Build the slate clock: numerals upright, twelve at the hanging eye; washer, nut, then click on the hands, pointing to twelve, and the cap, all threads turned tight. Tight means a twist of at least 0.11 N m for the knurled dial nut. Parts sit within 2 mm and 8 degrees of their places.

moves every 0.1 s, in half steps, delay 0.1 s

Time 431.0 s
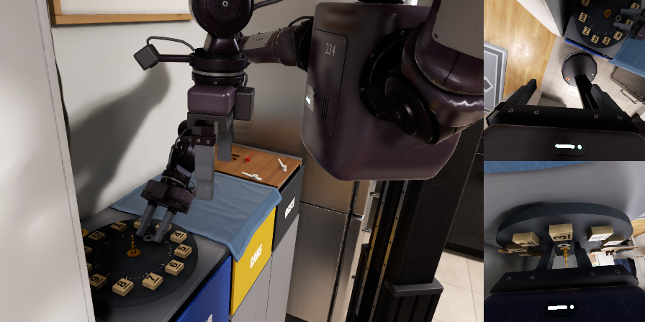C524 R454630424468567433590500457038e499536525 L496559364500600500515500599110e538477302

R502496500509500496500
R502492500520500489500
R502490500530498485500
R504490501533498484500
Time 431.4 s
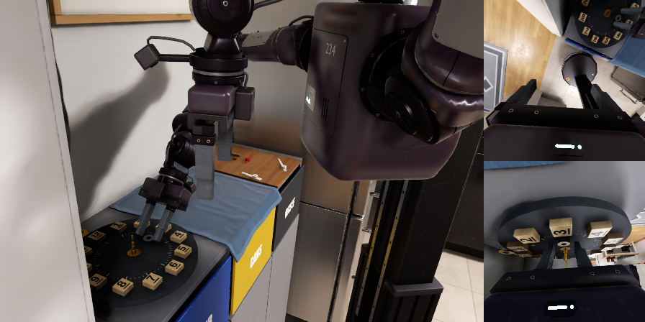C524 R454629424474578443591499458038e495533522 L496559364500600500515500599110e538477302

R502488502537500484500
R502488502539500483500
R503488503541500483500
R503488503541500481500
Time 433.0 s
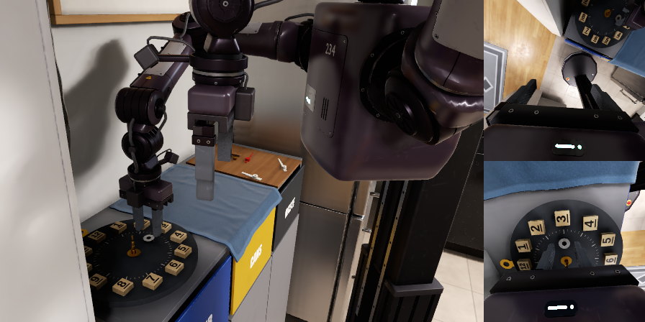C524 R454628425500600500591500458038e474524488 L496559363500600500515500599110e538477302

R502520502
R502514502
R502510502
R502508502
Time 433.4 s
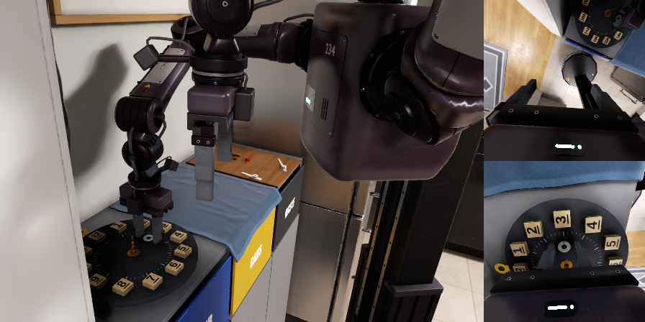C524 R454631425500600500591500458038e473526487 L496559363500600500515500599110e538477302

hold
hold
R500498502500500500476
hold
hold
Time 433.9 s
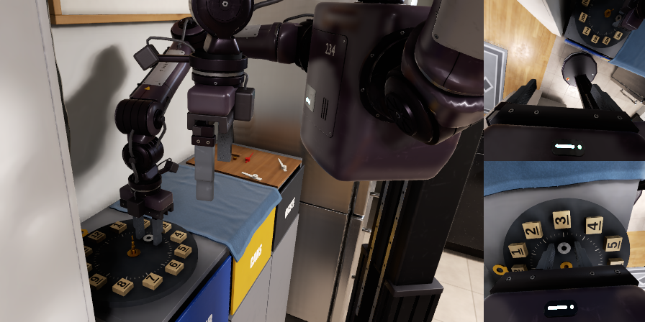C524 R454632425500600500591500458038e473526487 L496559363500600500515500599110e538477302

hold
hold
hold
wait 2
R502484502e500484498
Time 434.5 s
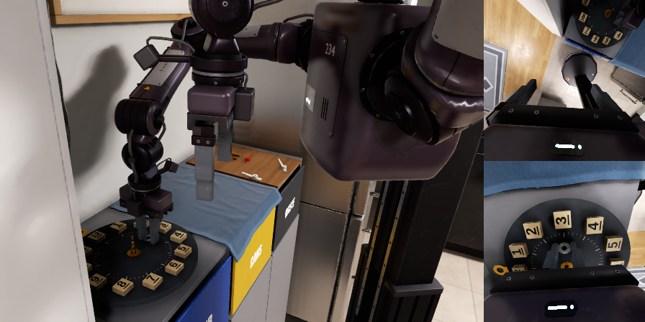C524 R454632425500600500591500458023e473526487 L496559363500600500515500599110e538477302

R502468502500498500500e500476500
R504460501500478500500
R504460501500458500500
R502460500500446500500
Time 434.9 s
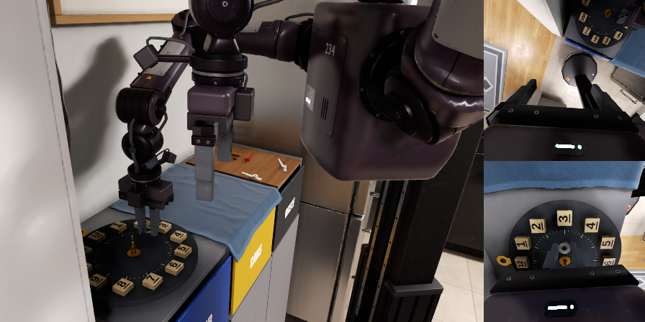C524 R454624425500600500596500474023e474520488 L496559363500600500515500599110e538477302

R499464496500442500500
R497468488500442498500
R494474481500442500500
R489484476500442500500
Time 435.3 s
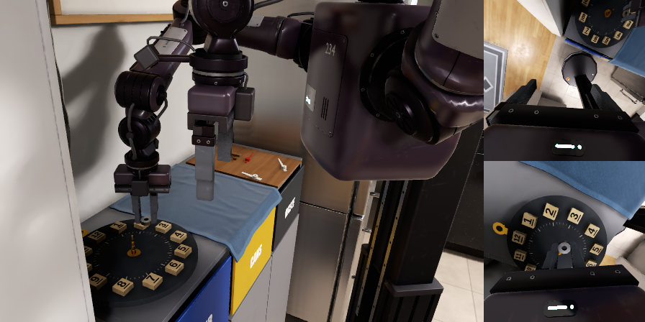C524 R453617423500600500598500518023e474514485 L496559363500600500515500599110e538477302

R489492470500442500500
R487496468500442500500
R487502470500444500500
R490508475500456500500
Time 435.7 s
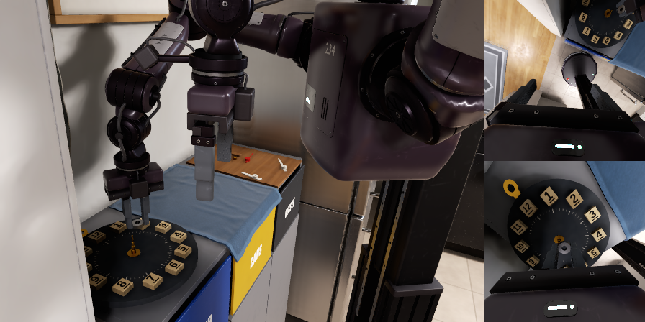C524 R450617416501600500581499559023e473511477 L496559363500600500515500599110e538477302

R495512485500472502500
R499508494
R502500500498498500500
R502498502
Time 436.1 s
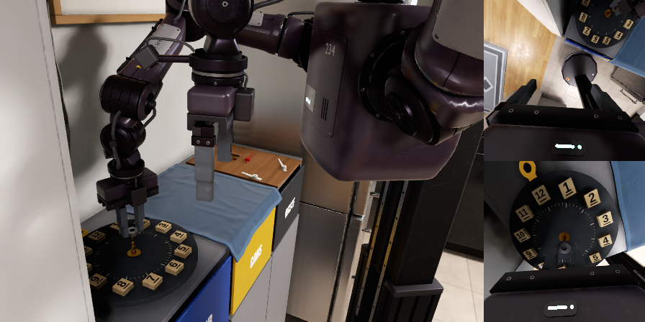C524 R449619413500600500572500569023e472512474 L496559363500600500515500599110e538477302

R502498502500500500500
hold
R502500502
R500510502
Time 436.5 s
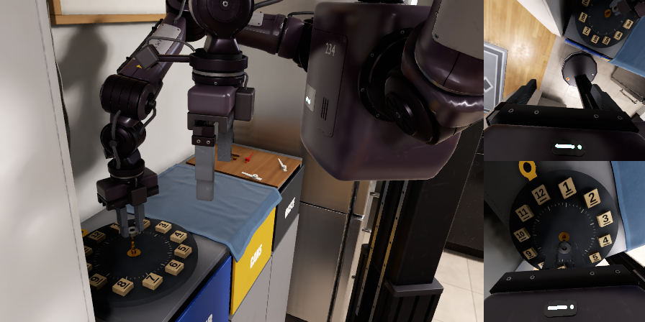C524 R449619413500600500572500569023e472512473 L496559363500600500515500599110e538477302

R500522502
R502526502
R502526502
R502526502
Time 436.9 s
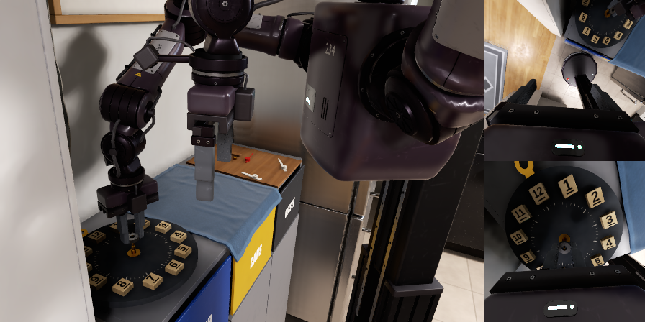C524 R449624413500600500573500569023e472515472 L496559363500600500515500599110e538477302

R502524502
R502518502
R503514503
R501510504
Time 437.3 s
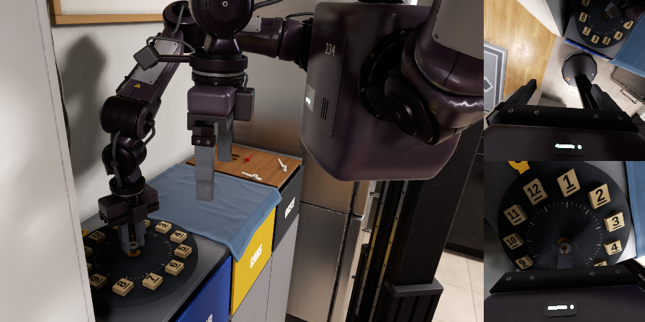C524 R449629413500600500572500569023e471518471 L496559363500600500515500599110e538477302

R500506502
hold
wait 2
R502500502
R502504502
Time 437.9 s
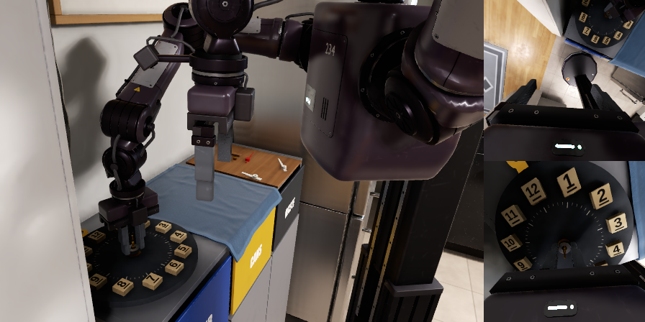C524 R449630413500600500572500569023e471519471 L496559363500600500515500599110e538477302

hold
R502502502500506500500
R502500502500544500500
R502500502500586500500
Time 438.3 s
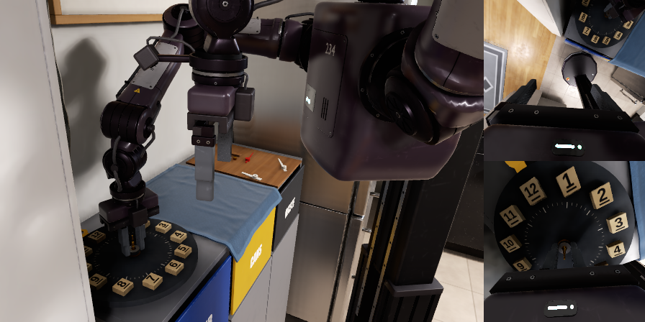C524 R449631413500600500577500564023e471520471 L496559363500600500515500599110e538477302

R502500502500604500500
R502500502500606500500
R502500502500606500500e502526508
R502500502500606500500
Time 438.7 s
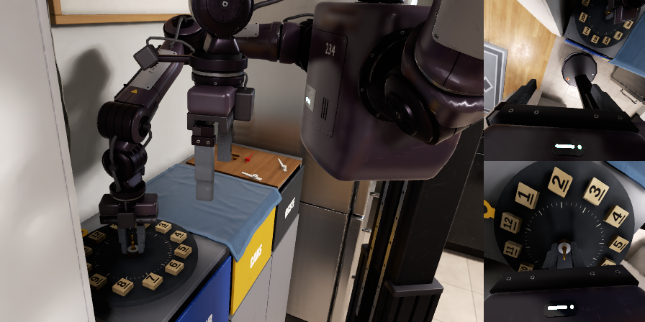C524 R449631413500600500600500491023e471527474 L496559363500600500515500599110e538477302

R502500502500606500500
R502500502500606502500
R502500502500608502500
R500500502500606500500
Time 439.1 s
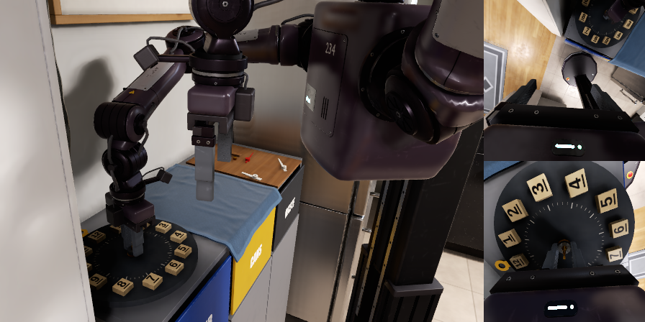C524 R449631413500600500561500421023e472533477 L496559363500600500515500599110e538477302

R500500502500606500500
R500500502500606502500e502514498
R500500502500606502500e499500494
R500500502500606500500
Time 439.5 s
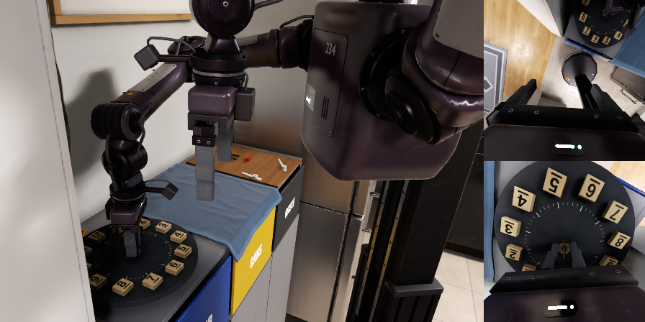C524 R449631413500600500484500401023e473536478 L496559363500600500515500599110e538477302

R500500502500606500500e499500494
R500500502500606502500
R500500502500606502500e499498494
R500500502500606500500
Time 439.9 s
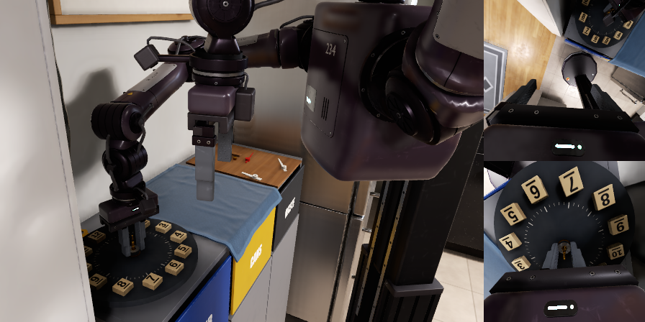C524 R449631413500600500417500445023e473537478 L496559363500600500515500599110e538477302

R502500502500606500500e499498494
R502500502500606500500e499498496
R502500502500606500500e499500496
R502500502500606500500e499500494
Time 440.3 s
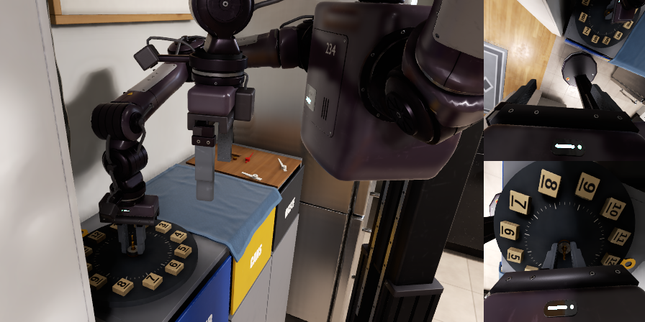C524 R449631413500600500403500523023e473537478 L496559363500600500515500599110e538477302

R502500502500606500500e499498494
R502500502500608500500e502506500
R502500502500608500500e499500496
R502500502500598500500
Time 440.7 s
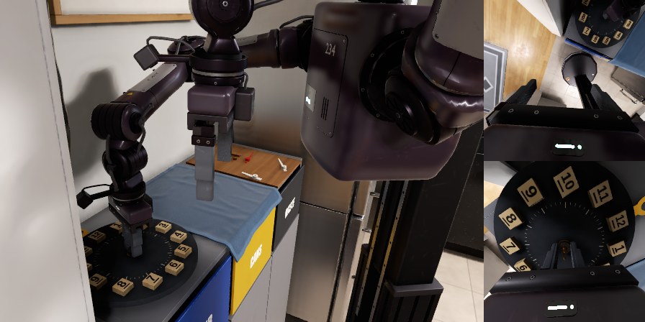C524 R449631413500600500451500587023e473536478 L496559363500600500515500599110e538477302

R502500502500560500500
hold
R502500502500504500500
hold
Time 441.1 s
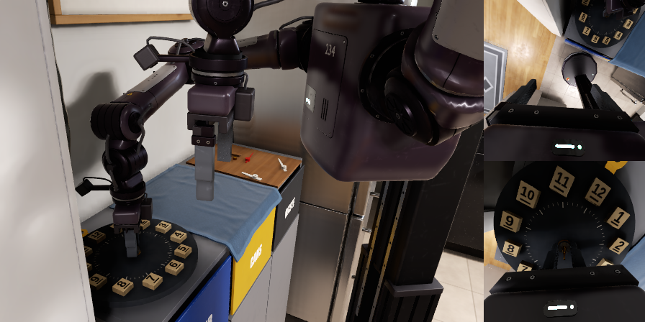C524 R449631413500600500486500599023e473538478 L496559363500600500515500599110e538478302

hold
R502496502
hold
R502494502
hold
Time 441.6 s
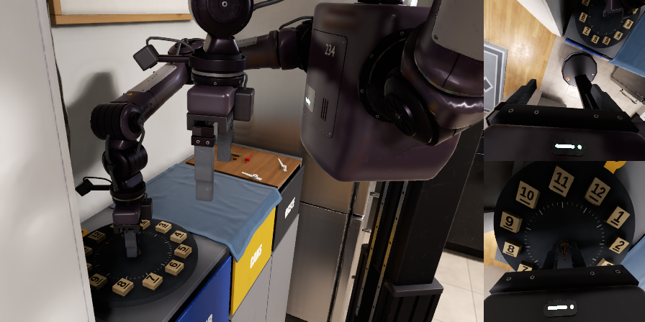C524 R449631413500600500487500599023e473538478 L496559363500600500515500599110e538478302

hold
R502496502
R502498502500500500511
hold
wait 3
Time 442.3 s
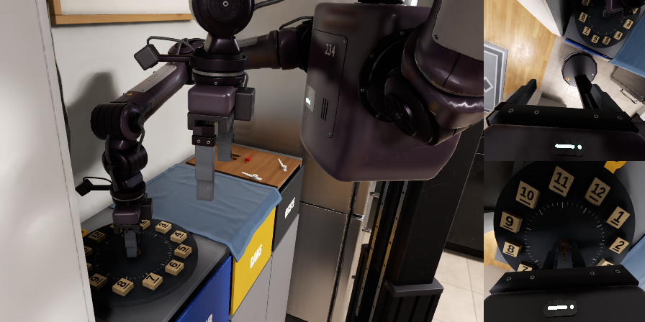C524 R449631413500600500487500599027e473538478 L496559363500600500515500599110e538478302

hold
hold
R502502502
R502504502500492500500
R502502502500456500500
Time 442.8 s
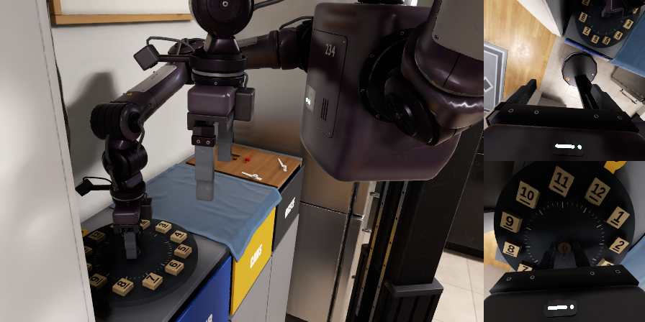C524 R449631413500600500486500599034e473538478 L496559363500600500515500599110e538478302

R502498502500416500500
R502498502500400500500e496472491
R500498502500398500500
R502498502500398500500
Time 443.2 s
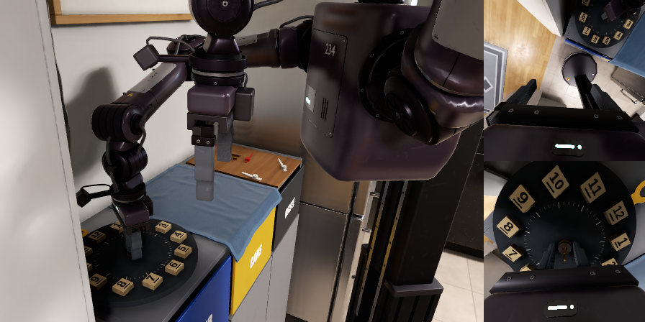C524 R449631413500600500438500578034e472535477 L496559363500600500515500599110e538477302

R502500502500398500500e495476487
R500498502500398500500
R502498502500398500500
R502498502498398500500e497470486
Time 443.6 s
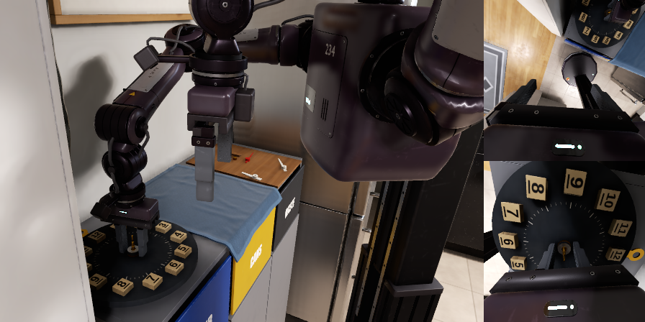C524 R449632413500600501400500501034e471528474 L496559363500600500515500599110e538478302

R503498503500398500500
R502498502500398500500
R502500502500398500500
R502498502500398500500e500472482
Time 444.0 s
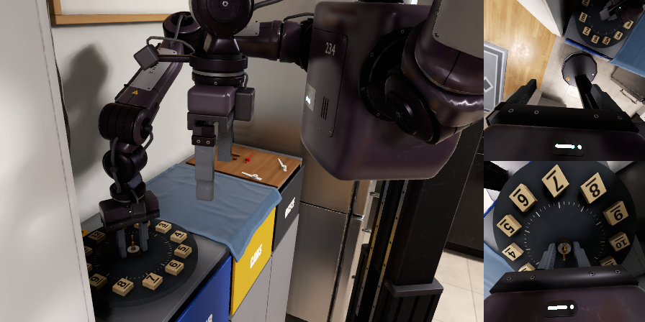C524 R449632413500600500429500430034e471521471 L496559363500600500515500599110e538477302

R502496502500398500500
R500498502500398500500
R502498502500398500500e500492492
R503498503500398500500e500504498
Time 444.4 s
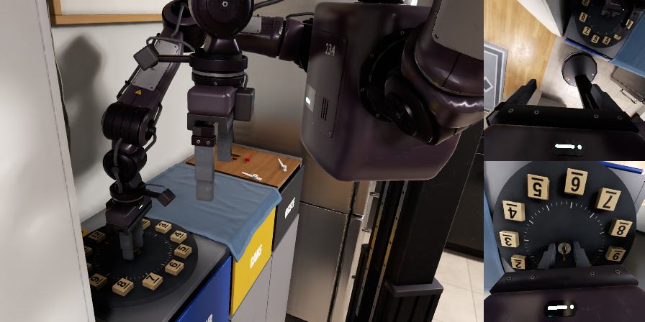C524 R449632413500600501500501400034e471516468 L496559363500600500515500599110e538477302

R501500504500398498500e500502498
R500500502500398498500e500504498
R502498502498398500500e500502500
R502498502498396500500e500502500
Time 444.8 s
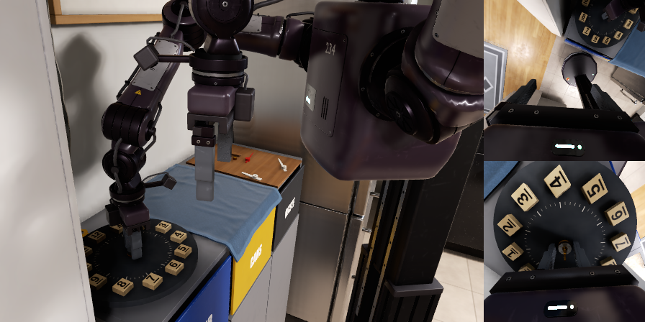C524 R449632413500600500571500430034e471516468 L496559363500600500515500599110e538477302

R502498502500398500500e500500498
R502498502500398500500e500500492
R502500502500404500500e500504498
R502498502500442500500e499510504
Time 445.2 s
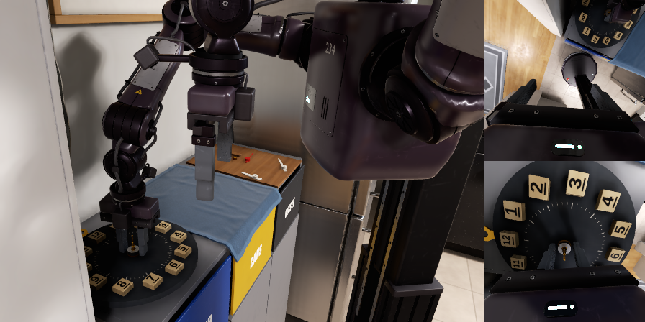C524 R449632413500600500600500501034e471516468 L496559363500600500515500599110e538477302

R500498502500482500500
hold
R503500503500500500480
hold
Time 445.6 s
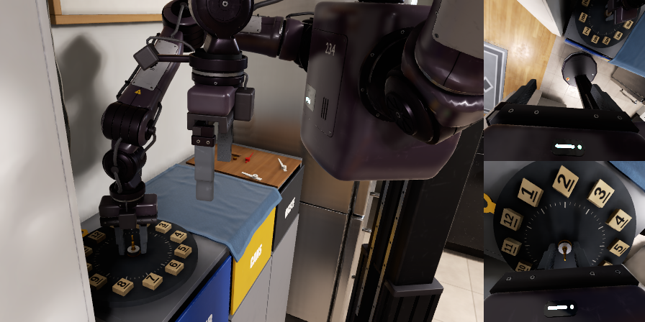C524 R449631413500600500598500518034e471517469 L496559363500600500515500599110e538477302

R502498502
hold
hold
hold
R502498502500508500500
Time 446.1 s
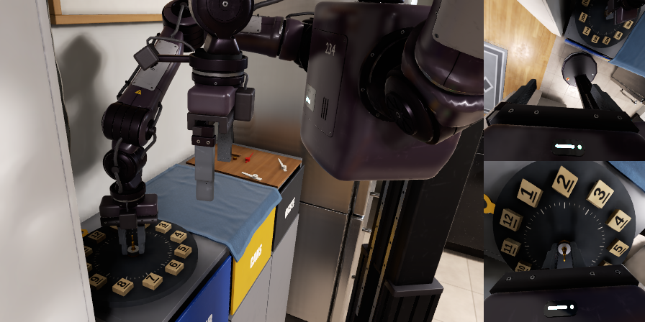C524 R449632413500600500598500518023e471517469 L496559363500600500515500599110e538477302

R502498502500544500500
R502498500500582500500
R502498500500600500500
R502498500498602500500
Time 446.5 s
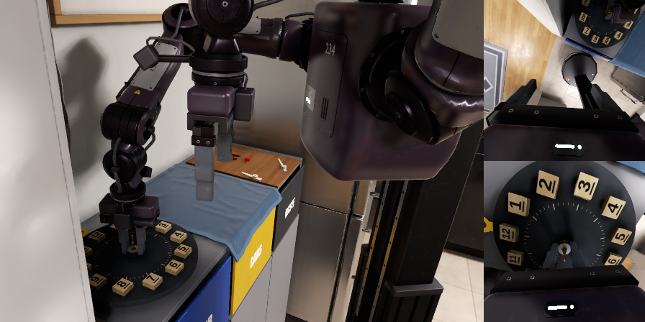C524 R449632413500600501597500475023e471522472 L496559363500600500515500599110e538477302

R502498500498602502500
R500498500500602502500
R500498500500602500500
R500498502500602500500e501526504
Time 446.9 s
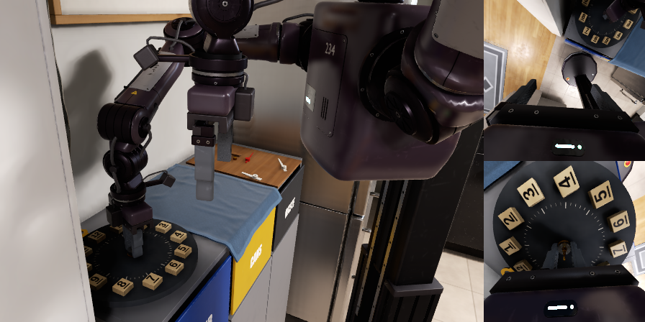C524 R449632413500600500550500414023e472529475 L496559363500600500515500599110e538477302

R500498502500602500500
R500498502500604502500
R500498502500602502500
R500498502500602502500
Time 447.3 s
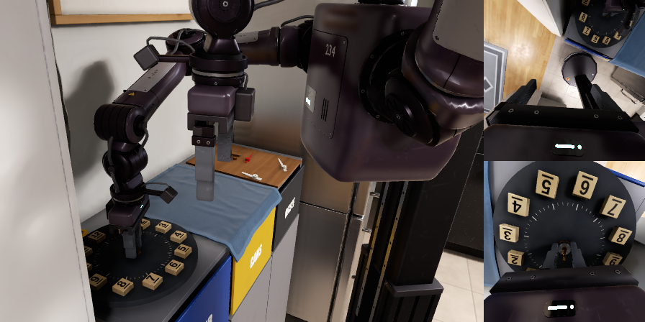C524 R449632413500600500473500404023e472534477 L496559363500600500515500599110e539478302

R500498502500602500500e504520501
R500498502500602500500e502506498
R500498502500604500500e499498496
R501498504500602502500
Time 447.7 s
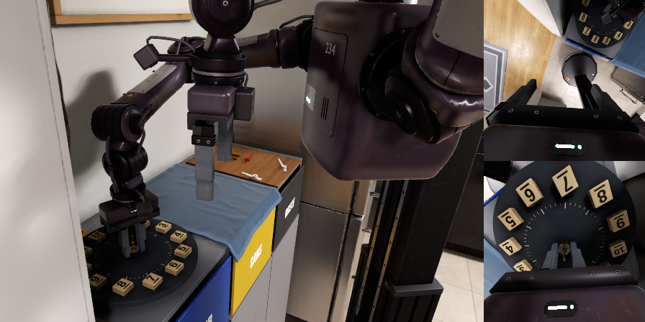C524 R449632413500600500413500451023e473537478 L496559363500600500515500599110e538477302

R501498504500602502500e499500496
R501498504500602500500
R501498504500602500500e499498496
R503498503500602500500e499498496
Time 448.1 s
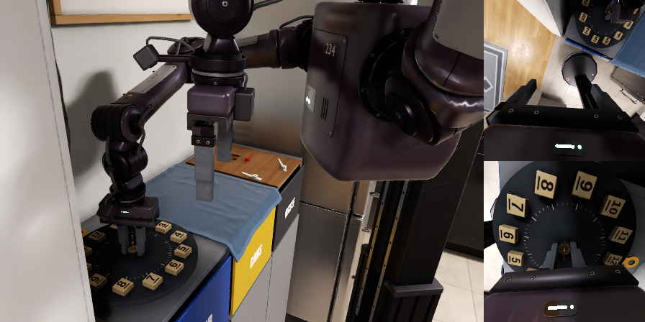C524 R449632413500600500404500528023e473537478 L496559363500600500515500599110e538477302

R503498503500602500500e499496496
R503498503500602500500e499500496
R503498503500602500500e499500496
R503498503500596500500
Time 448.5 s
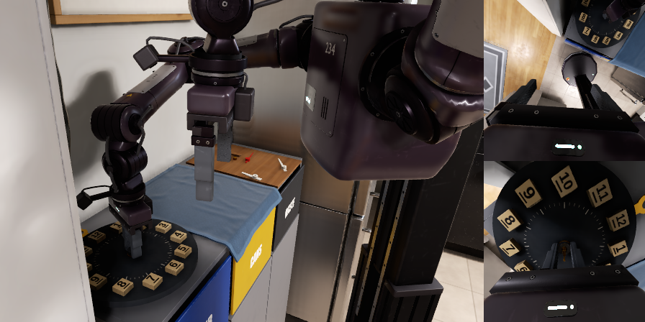C524 R449632413500600500452500588023e473537478 L496559363500600500515500599110e538477302

R503498503500560500500
hold
hold
hold
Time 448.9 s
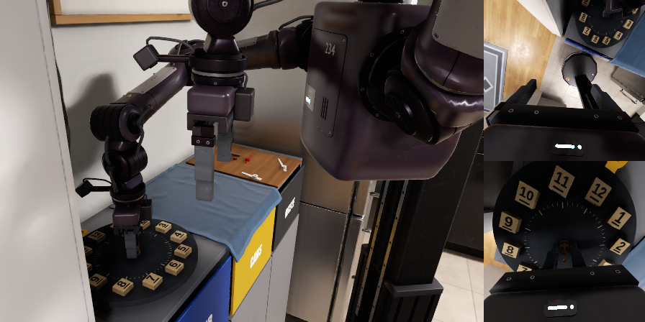C524 R449632413500600500487500599023e473539478 L496559363500600500515500599110e538477302

R502496502500500500511
hold
hold
hold
R502500502500476500500e496488493
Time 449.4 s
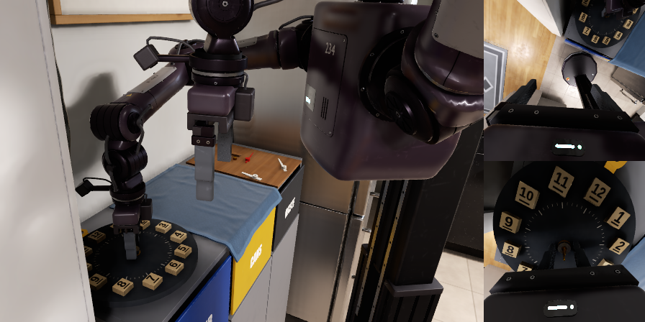C524 R449631413500600500487500599034e473539478 L496559363500600500515500599110e538477302

R502500502500434500500
R502498502500406500500
R502498502500398500500
R502498502500398500500e495474487
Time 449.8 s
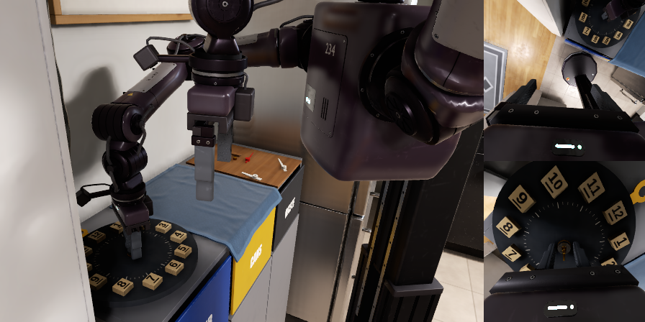C524 R449632413500600500431500572034e472534477 L496559363500600500515500599110e538477302

R502498502500398500500
R502498502500398500500
R502500502500398500500e497474486
R502498502500396500500
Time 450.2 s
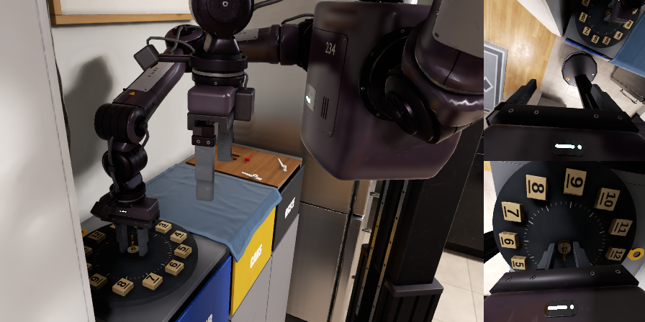C524 R449632413500600500400500502034e471528475 L496559363500600500515500599110e538477302

R502498502500398500500
R502498502498398500500e497470486
R502498502498398500500
R500498502500398500500
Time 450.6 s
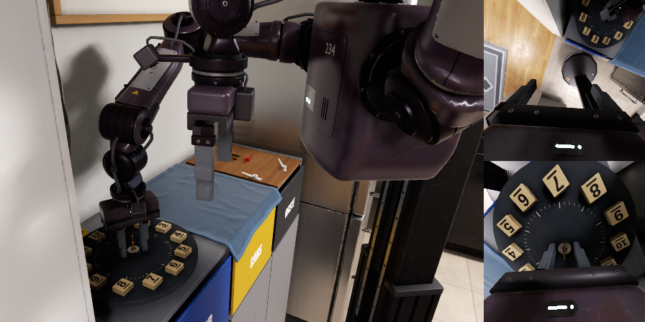C524 R449631413500600500429500430034e471521472 L496559363500600500515500599110e538477302

R502498502500398500500
R502498502500398500500
R500498502500398500500
R502498502500398500500e500496492
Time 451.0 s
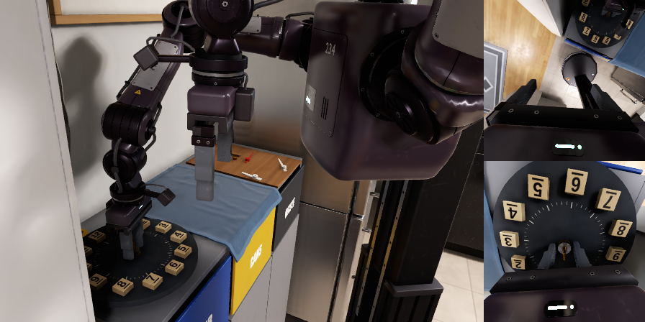C524 R449631413500600500500500400034e471516468 L496559363500600500515500599110e538477302

R502498502500398500500e500506498
R503500503500398500500e500502498
R500500502498398500500e500502500
R502498502500398500500e500498500
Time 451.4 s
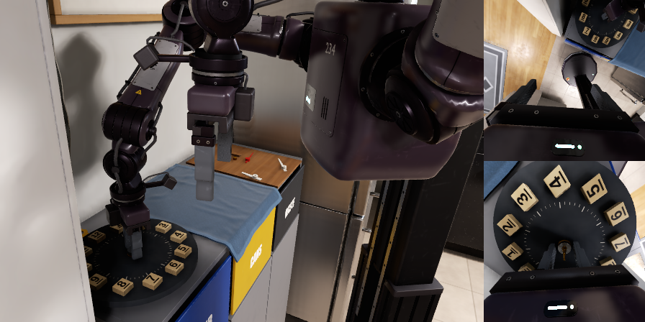C524 R449632413500600500571500430034e471516468 L496559363500600500515500599110e538477302

R502498502500398500500e500502498
R502498502500398500500e500504498
R503500503500398500500e501498494
R500498502500420500500e500500498
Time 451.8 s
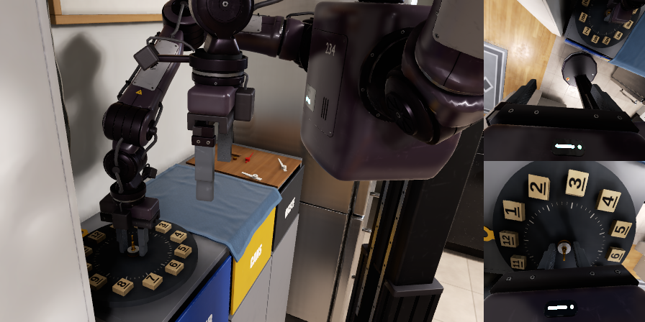C524 R449632413500600500600500501034e471516468 L496559363500600500515500599110e538478302

R500498502500464500500
R502500502500492500500
hold
R502498502500500500480
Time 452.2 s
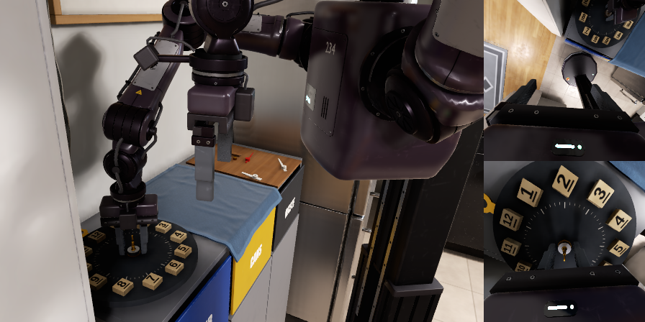C524 R449632413500600500598500518034e471516468 L496559363500600500515500599110e538477302

hold
hold
hold
hold
hold
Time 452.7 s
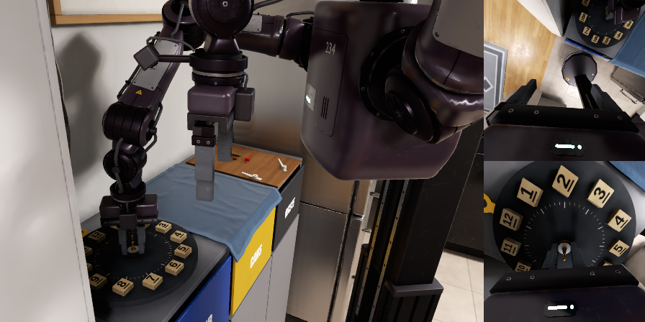C524 R449632413500600500598500518024e471516468 L496559363500600500515500599110e538477302

R502498502500524500500
R502498502500566500500
R502498502500594500500
R502498502498602500500
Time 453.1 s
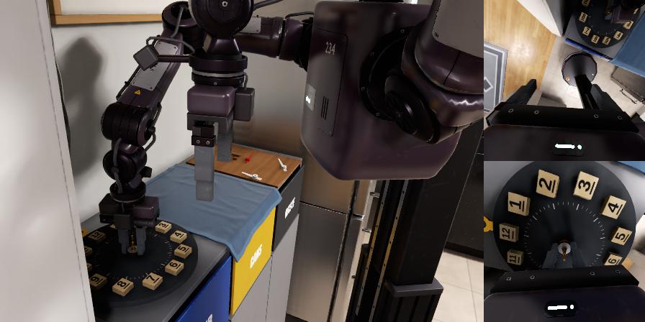C524 R449632413500600501597500475023e471520470 L496559363500600500515500599110e538477302

R502498502498602500500
R502498502500602500500
R502498502500602500500
R502498502500602500500e501524506
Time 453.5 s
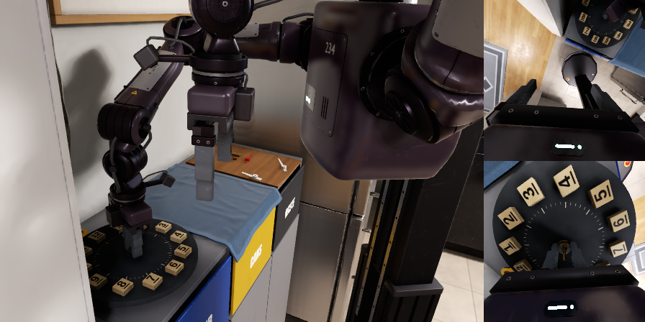C524 R449632413500600500550500414023e471527474 L496559363500600500515500599110e538477302

R502498502500602500500
R500498502500602500500
R500498502500604500500
R500498502500604500500
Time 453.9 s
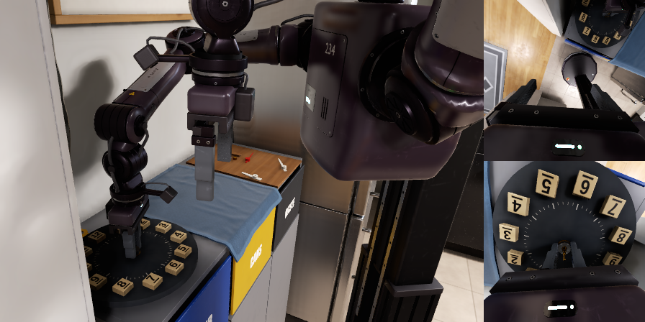C524 R449632413500600500473500404023e472533477 L496559363500600500515500599110e538477302

R500498502500602502500
R500498502500602502500e502516498
R502498502500602500500
R502498502500602500500e502506500
